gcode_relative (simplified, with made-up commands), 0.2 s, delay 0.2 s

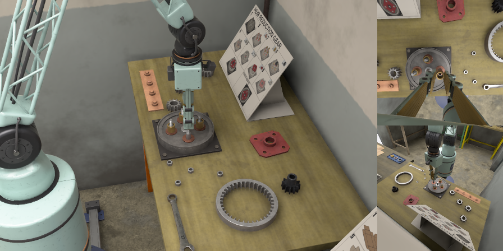R 154 -526 918, 0 0 -100, -99 17 0, 26. Camera -1043 -289 1938, 74 -15 -65, -21 -98 -1

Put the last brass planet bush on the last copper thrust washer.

G91 G1 X0.0 Y0.3 Z-4.7 A0.0 B0.0 C0.0 S23.0
